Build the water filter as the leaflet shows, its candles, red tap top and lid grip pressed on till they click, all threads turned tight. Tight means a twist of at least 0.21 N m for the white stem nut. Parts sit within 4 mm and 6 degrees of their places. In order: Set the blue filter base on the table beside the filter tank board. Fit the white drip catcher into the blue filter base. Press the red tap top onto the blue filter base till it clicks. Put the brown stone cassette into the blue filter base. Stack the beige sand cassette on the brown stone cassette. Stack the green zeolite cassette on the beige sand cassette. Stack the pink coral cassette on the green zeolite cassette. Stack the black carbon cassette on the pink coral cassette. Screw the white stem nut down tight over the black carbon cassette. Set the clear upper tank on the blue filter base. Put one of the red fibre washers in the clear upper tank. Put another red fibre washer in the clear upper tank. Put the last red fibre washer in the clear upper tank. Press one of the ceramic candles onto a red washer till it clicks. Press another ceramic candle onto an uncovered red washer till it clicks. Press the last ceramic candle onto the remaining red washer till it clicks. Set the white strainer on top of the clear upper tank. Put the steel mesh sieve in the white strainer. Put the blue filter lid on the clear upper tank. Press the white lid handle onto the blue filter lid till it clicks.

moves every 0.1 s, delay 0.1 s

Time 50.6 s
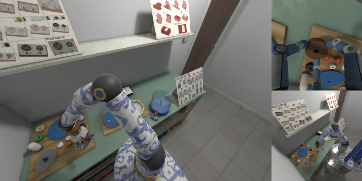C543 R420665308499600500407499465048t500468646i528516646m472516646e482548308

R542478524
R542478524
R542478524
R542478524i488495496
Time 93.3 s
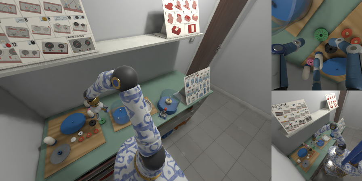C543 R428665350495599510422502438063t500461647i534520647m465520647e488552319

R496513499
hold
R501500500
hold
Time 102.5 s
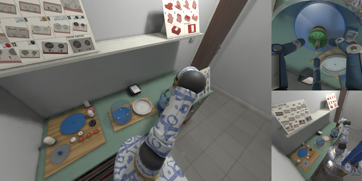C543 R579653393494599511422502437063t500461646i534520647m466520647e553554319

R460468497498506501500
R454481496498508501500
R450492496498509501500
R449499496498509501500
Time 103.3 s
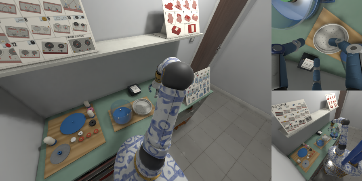C543 R536640389496600508409500459063t500461646i534520647m466520647e530542311

R448504496499509501500
R448503496499508501500
R449504496499508501500
R449504496499509501500
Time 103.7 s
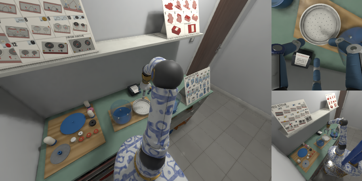C543 R516642388496600507405499470063t500461646i534520647m466520647e524541312

R448504496499509501500
R448504496499509500500
R449504496499509500500
R449504496499508501500
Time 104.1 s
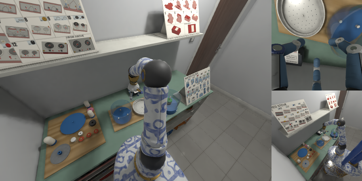C543 R490644386498600506401499485063t500461646i534520647m466520647e514543315

R448503496499508501500
R448504495499509501500
R448504495499509501500
R449504496499509501500
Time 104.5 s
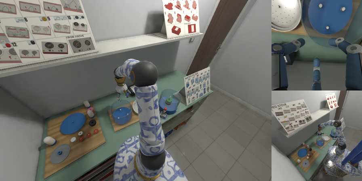C543 R470646384498600504400498497063t500461646i534520647m466520647e507545318

R448505496499509500500
R449507496499508500500
R449509496500508501500
R450513496500508501500
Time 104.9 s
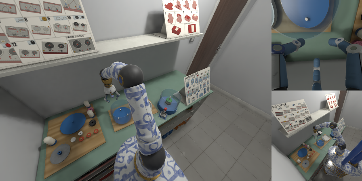C543 R444649382499600502401499513063t500461646i534520647m466520647e492554324

R452517496499508501500
R452519496499508501500
R452519496500508500500
R451519496500508500500
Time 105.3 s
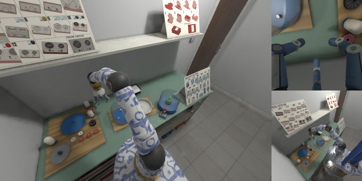C543 R422656380500600501403500525063t500461646i534520647m466520647e476566328

R452519497500508501500
R453519497500508501500
R455518496500508501500
R463515497500506501500
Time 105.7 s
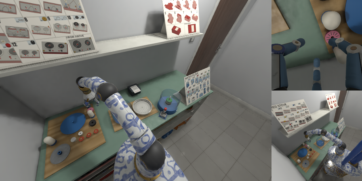C543 R403664378501600500407501536063t500461646i534520647m466520647e465580329

R474511499500504501500
R487505500
hold
hold
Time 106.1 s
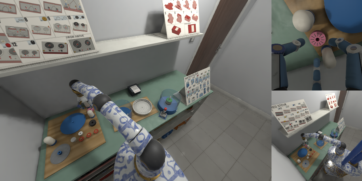C543 R391669377500600499409501542063t500461646i534520647m466520647e456597329

hold
R499512501
R499524501
R499529501
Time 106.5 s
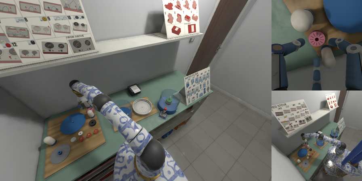C543 R391671377500600500409500542063t500461646i534520647m466520647e456598329

R500529501t500502501i497498500m502498500
R500523500t500508501i495497500m507496500
R500516500t500510500m509495500
R500507500t500506500i495497500m505497500
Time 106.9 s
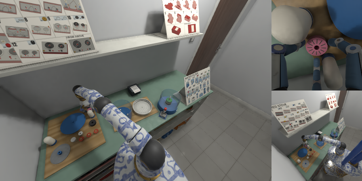C543 R391684377500600499409500542055t500465647i531518647m469518647e455605330

Rt500501500i495497500m501500500
R500500500t500504499i495497499m504497499
Rt500508498i491495497m509494497
Rt500512496i487493495m514491495
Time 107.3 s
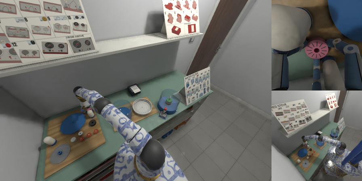C543 R391685378500600500409500542049t500468647i529517647m471516647e455605330

Rm514492495
hold
Rm514492495
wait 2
R500485500
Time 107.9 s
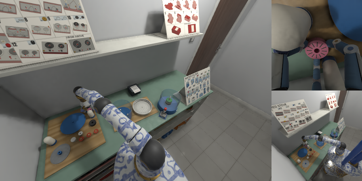C543 R391685378500600500409500542048t500469647i528517647m472516647e455605330

R502470501
R515464501500501500500
R529465502
R541470503
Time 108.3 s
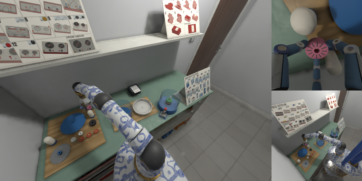C543 R397671378499600500410499543048t500469646i528517647m472516647e460589330

R548476504
R551480504
R551481503
R551480503
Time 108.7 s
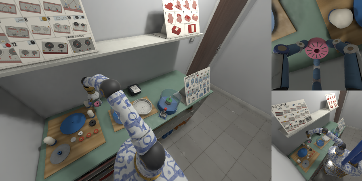C543 R419661380499600500410499543048t500469646i528517647m472516647e475567329

R551480504
R551482505
R551483505
R552486505
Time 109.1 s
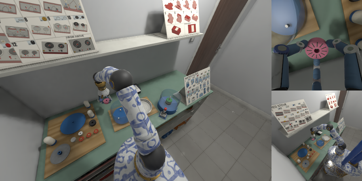C543 R442653382499600500410499543048t500469646i528517647m472516647e490555325

R553489504
R554492504
R554494505
R554496505
